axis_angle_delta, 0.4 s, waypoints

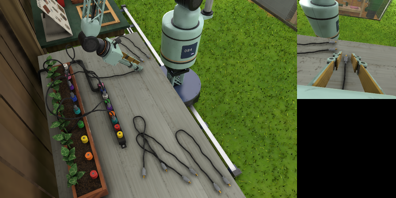R 251 -446 51, 2 71 -71, 100 -3 0, 42. Camera 1154 -759 930, -57 24 -79, 40 92 0

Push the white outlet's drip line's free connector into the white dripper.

position: 0.0 -0.3 -1.3; rotation: 0.00 0.00 -1.00 1.0; gripper: 3.5
